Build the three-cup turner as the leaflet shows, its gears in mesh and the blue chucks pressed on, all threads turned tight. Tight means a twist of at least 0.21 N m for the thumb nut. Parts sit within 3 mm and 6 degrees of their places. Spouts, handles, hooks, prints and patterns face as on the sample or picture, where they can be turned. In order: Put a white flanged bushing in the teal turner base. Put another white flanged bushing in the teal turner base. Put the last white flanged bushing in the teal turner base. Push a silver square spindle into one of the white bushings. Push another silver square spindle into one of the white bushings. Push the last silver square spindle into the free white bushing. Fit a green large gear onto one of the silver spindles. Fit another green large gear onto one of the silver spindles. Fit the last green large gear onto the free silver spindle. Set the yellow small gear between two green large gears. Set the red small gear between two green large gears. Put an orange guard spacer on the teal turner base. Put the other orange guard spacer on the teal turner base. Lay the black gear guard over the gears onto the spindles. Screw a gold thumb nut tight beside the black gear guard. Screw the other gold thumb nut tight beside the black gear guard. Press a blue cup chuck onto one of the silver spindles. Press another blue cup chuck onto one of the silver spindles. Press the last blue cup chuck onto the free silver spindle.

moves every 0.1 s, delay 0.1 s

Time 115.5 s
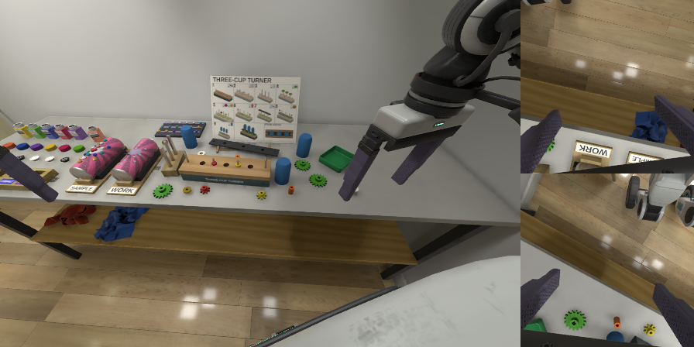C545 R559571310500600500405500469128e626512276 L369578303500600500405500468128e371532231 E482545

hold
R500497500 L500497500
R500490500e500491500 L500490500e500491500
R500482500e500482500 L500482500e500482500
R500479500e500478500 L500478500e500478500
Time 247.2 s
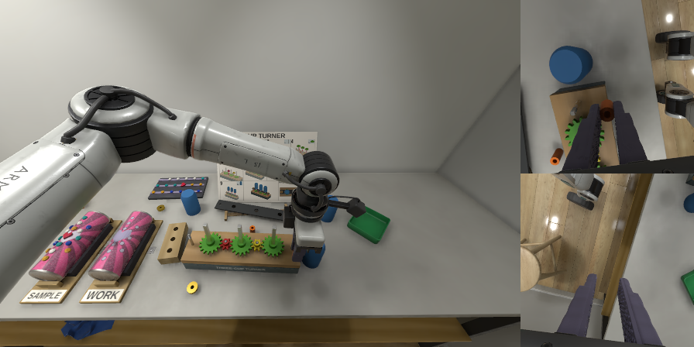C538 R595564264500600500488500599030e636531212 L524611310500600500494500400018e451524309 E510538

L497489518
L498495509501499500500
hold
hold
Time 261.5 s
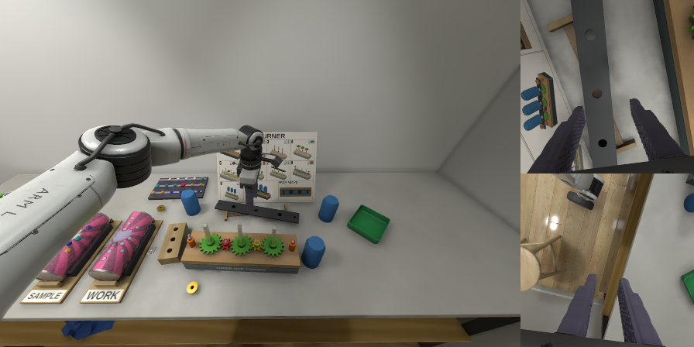C538 R595564264500600500488500599030e636531211 L494626364500600499482499402062e444540311 E510538

L504509505
hold
L499500501
hold
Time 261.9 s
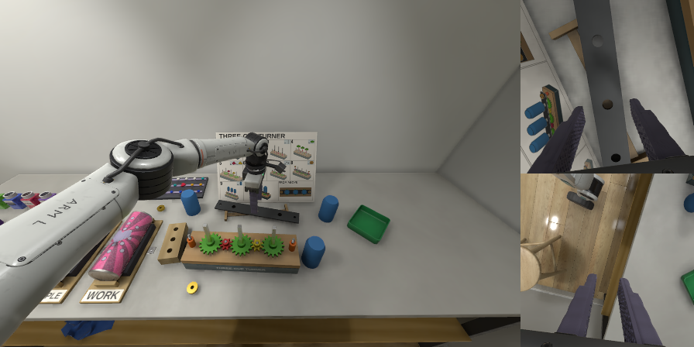C538 R595564264500600500488500599030e636531212 L497631367500600499479499402062e450545311 E510538

hold
hold
L500506500
L500513500
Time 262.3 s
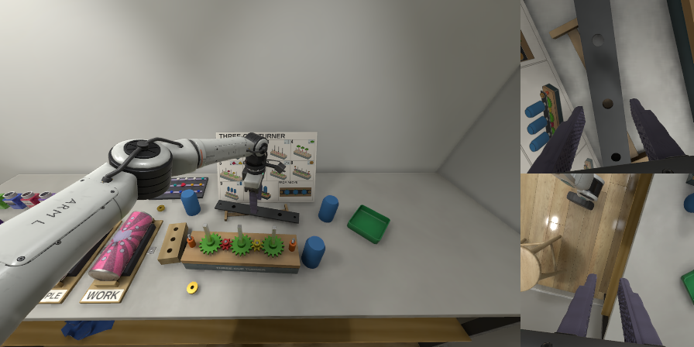C538 R595564264500600500488500599030e636531212 L496631367500600500479500402062e450545311 E510538

L500519500
L500521500
L499515500
L500508500
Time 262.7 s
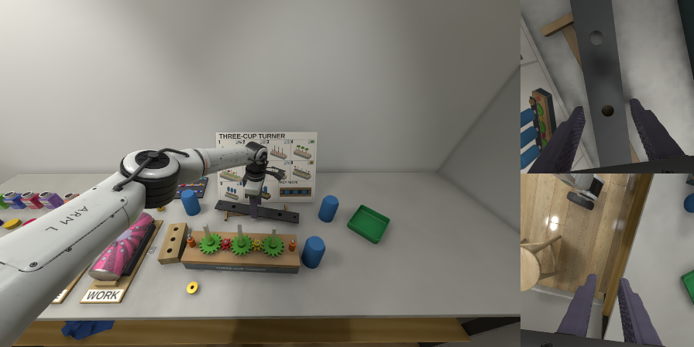C538 R595564264500600500488500599030e636531211 L496639367500600500479499402062e452549310 E510538

L500504500
hold
L500500500
L500499500500500500460
L500499500500500500460
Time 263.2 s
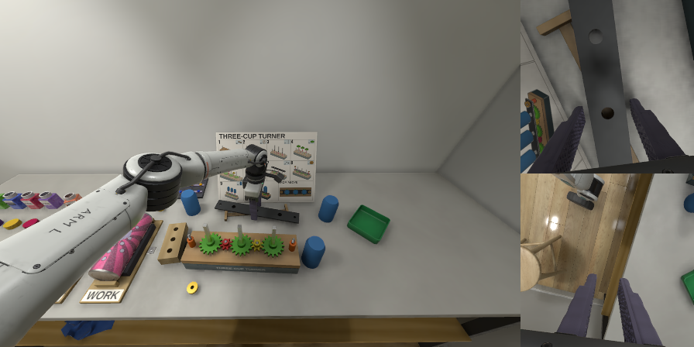C538 R595564264500600500488500599030e636531212 L496641367500600500479500402062e453551310 E510538

L500500500500500500460
hold
hold
L501500500500500500460
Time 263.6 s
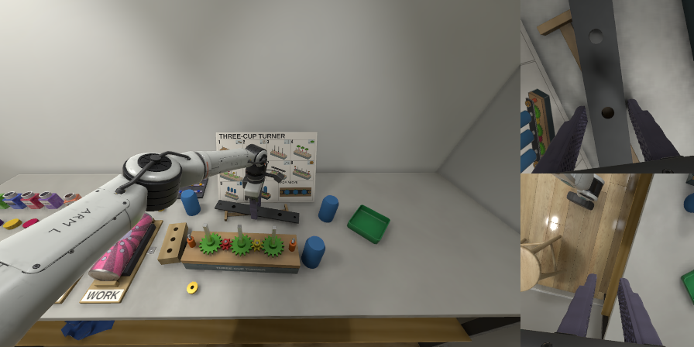C538 R595564264500600500488500599030e636531212 L496641367500600500479500402048e453551310 E510538

L501500500500500500490
L500500500500500500490
L500500500500500500490
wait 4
L499491499
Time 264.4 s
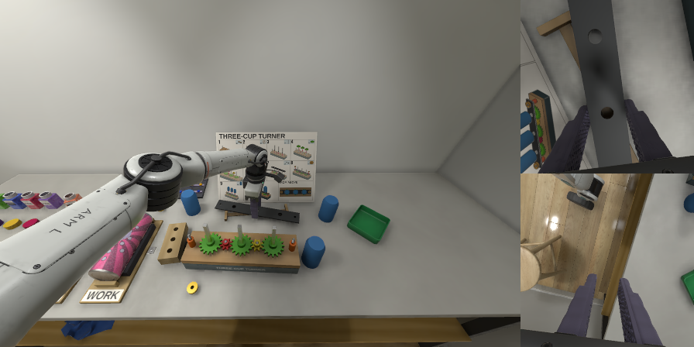C538 R595564264500600500488500599030e636531212 L496641367500600500479500402048e453551310 E510538

L498481496500499500500
L495470489500497500500
L492462480500496500500
L489458476500495500500
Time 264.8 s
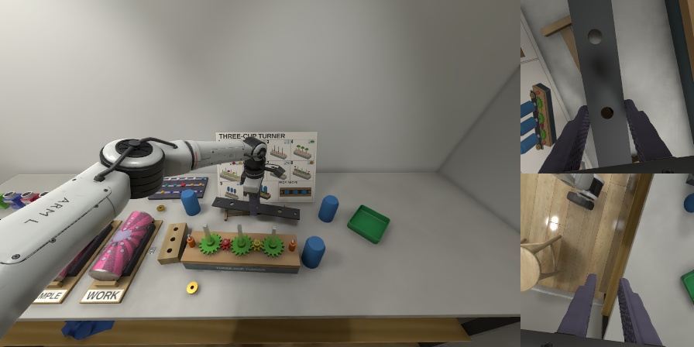C538 R595564264500600500488500599030e636531211 L495631363500600501482501402048e446545311 E510538

L489458475499495500500e470466498
L489458476498495500500
L490458476499495500500
L490459476499495500500
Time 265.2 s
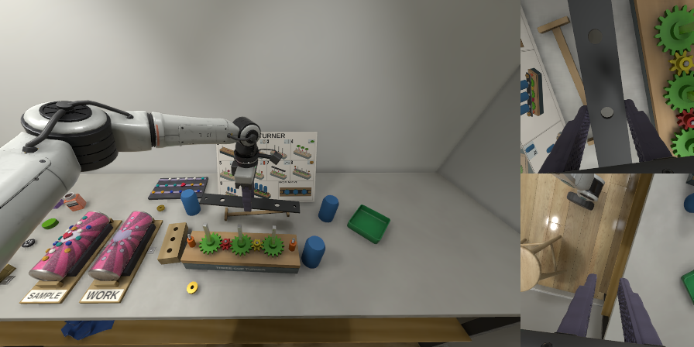C538 R595564264500600500488500599030e636531212 L490612353500600501489501401048e432530310 E510538

L491463478499495500500
L493473485499496500500
L496484491
L499493495499499500500
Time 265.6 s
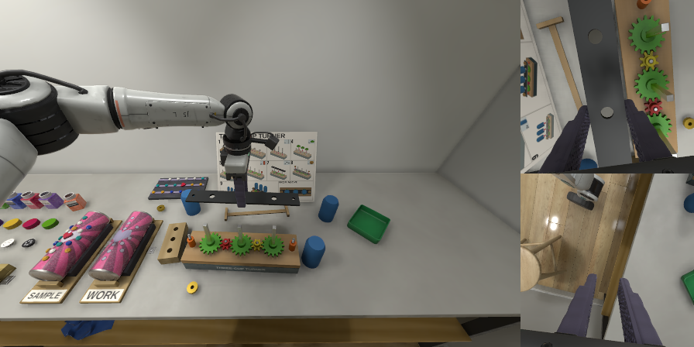C538 R595564264500600500488500599030e636531212 L487598344500600500496500400048e423520307 E510538

hold
hold
hold
L500500497
L499500492
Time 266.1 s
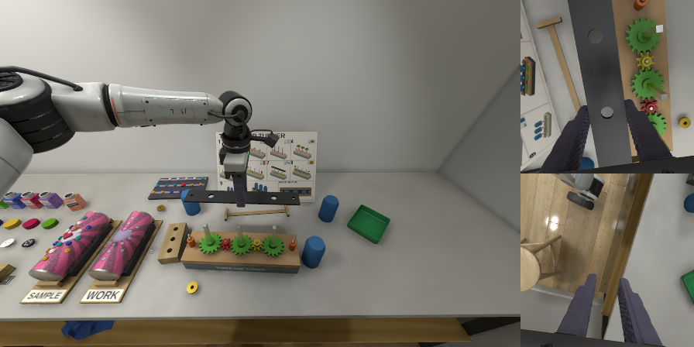C538 R595564264500600500488500599030e636531212 L487597344500600500496500400048e422519307 E510538

L499501485
L499503479
L499503475
L499503474e492494496
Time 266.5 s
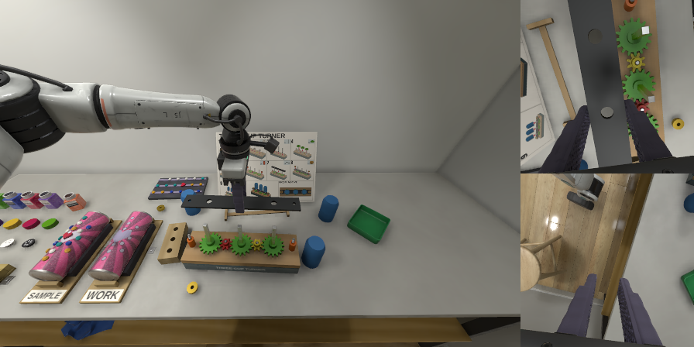C538 R595564264500600500488500599030e636531212 L486598337500600500496500400048e419519306 E510538

L500503474
L500504475
L499505481
L499505488
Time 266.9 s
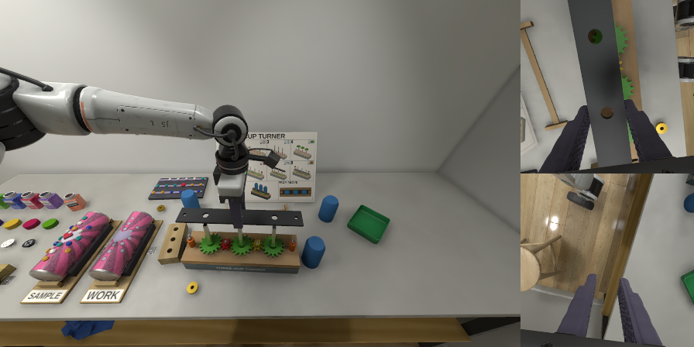C538 R595564264500600500488500599030e636531212 L486600326500600500496500400048e416517304 E510538

L500505494
L500506497
L500506499
L500505500
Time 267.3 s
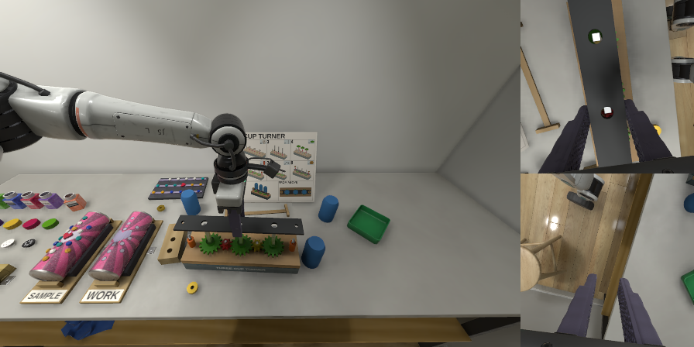C538 R595564264500600500488500599030e636531212 L486602322500600500496500400048e415518304 E510538

L500503501
hold
L500500500
hold
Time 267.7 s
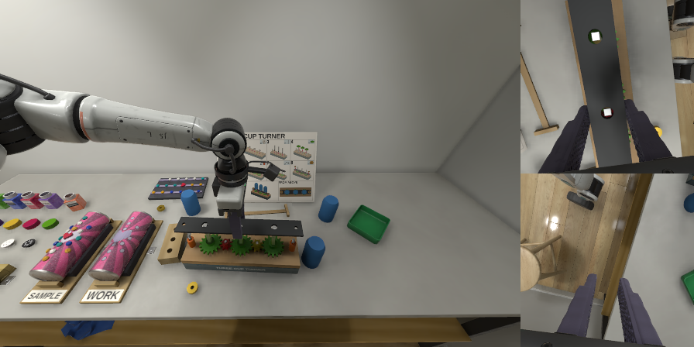C538 R595564264500600500488500599030e636531212 L486604322500600500496500400048e415519304 E510538

L500500500
hold
L500500500
L500502500
L500506500
L500511500
L500515500
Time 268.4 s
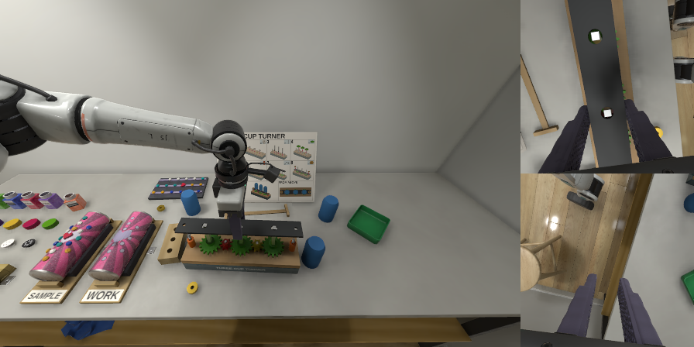C538 R595564264500600500488500599030e636531212 L486605323500600500496500400048e415519305 E510538

L500517500
L500516500
L500514500
L500511500
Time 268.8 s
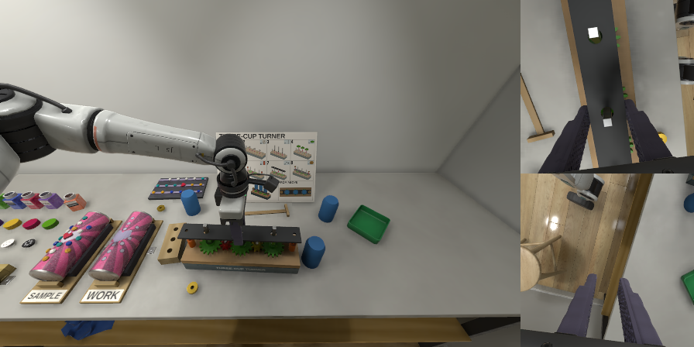C538 R595564264500600500488500599030e636531211 L486613322500600500496500400048e416523306 E510538

L500509499
L500506500
L500504500
L500502500
